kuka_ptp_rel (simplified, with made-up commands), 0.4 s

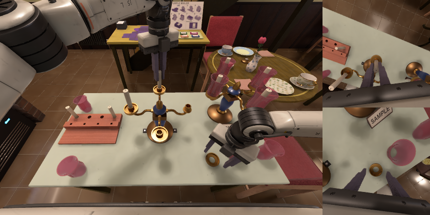R joints 89 60 -114 134 -107 73 121, 302 -228 51, 0 0 -100, -70 -71 0, 76. L joints 103 -1 -93 48 -79 97 79, 563 9 259, 0 0 -100, 51 -86 0, 16. Torso joints 347. Base. Head 0 50. Camera 147 0 552, 64 0 -77, 0 -100 0

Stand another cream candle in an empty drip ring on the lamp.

R: PTP_REL {A1 0.02, A2 0.00, A3 0.01, A4 0.07, A5 -0.02, A6 0.04, A7 0.07}
L: PTP_REL {A1 0.26, A2 0.16, A3 0.02, A4 0.33, A5 -0.02, A6 0.14, A7 0.19}
L: GRIP(31.1)
